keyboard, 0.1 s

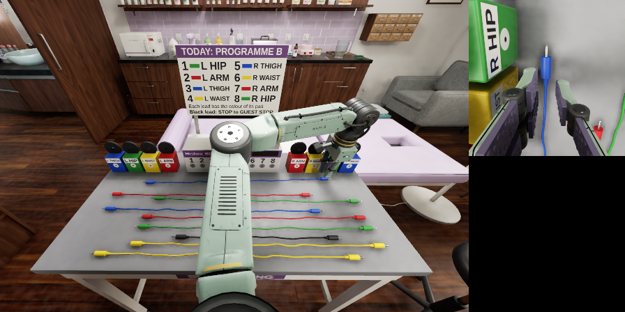R 345 451 472, 3 99 13, 5 13 -99, 18. Base. Head 0 39. Camera 511, 0 63 78, 100 0 0

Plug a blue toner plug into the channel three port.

> f10 w2
